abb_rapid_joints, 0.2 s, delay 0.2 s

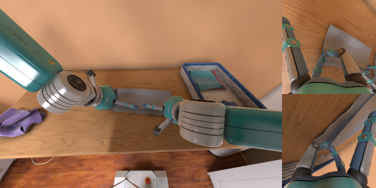R joints 28 27 -75 107 -9 -83 88, 383 -114 25, 66 -3 -75, 75 -5 66, 0, tips 0 -6 122, 98 0 106, 0 5 121, -98 0 106. L joints 79 26 -129 105 5 -51 -53, 418 104 28, 56 -26 -79, 72 -33 61, 0, tips 0 1 119, 98 0 107, 0 -10 123, -99 0 106. Torso joints 631. Base. Head 0 48. Camera 155 0 354, 67 0 -74, 0 -100 0
T_ROB_R: MoveAbsJ [27.6,27.1,-74.9,107.3,-8.7,-82.9,88.1], vmax, fine, tool0;
T_ROB_R: g_MoveTo 0.0;
T_ROB_R: Set_thumb [0.0,-5.7,121.9];
T_ROB_R: Set_index [98.4,0.0,106.5];
T_ROB_R: Set_middle [0.0,5.4,120.6];
T_ROB_R: Set_ring [-98.1,0.0,106.3];
T_ROB_L: MoveAbsJ [79.5,26.0,-128.9,105.0,5.5,-51.4,-53.3], vmax, fine, tool0;
T_ROB_L: g_MoveTo 0.0;
T_ROB_L: Set_thumb [0.0,0.8,119.0];
T_ROB_L: Set_index [98.3,0.0,106.6];
T_ROB_L: Set_middle [0.0,-9.8,123.0];
T_ROB_L: Set_ring [-98.9,0.0,105.9];
Set_torso [631.4];
Set_base [0.0,0.0,0.0];
Set_head [0.0,48.0];

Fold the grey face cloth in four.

T_ROB_R: MoveAbsJ [26.4,27.1,-75.6,108.5,-10.0,-84.0,88.4], vmax, fine, tool0;
T_ROB_R: Set_thumb [0.0,1.8,117.4];
T_ROB_R: Set_index [99.0,0.0,105.5];
T_ROB_R: Set_middle [0.0,-2.0,116.4];
T_ROB_R: Set_ring [-98.3,0.0,105.8];
T_ROB_L: MoveAbsJ [78.8,26.1,-129.0,106.7,4.8,-53.4,-53.0], vmax, fine, tool0;
T_ROB_L: Set_thumb [0.0,-2.2,117.2];
T_ROB_L: Set_index [98.7,0.0,106.5];
T_ROB_L: Set_middle [0.0,2.4,116.1];
T_ROB_L: Set_ring [-99.3,0.0,105.6];
Set_base [-0.1,0.0,0.0];
Set_head [0.1,48.0];
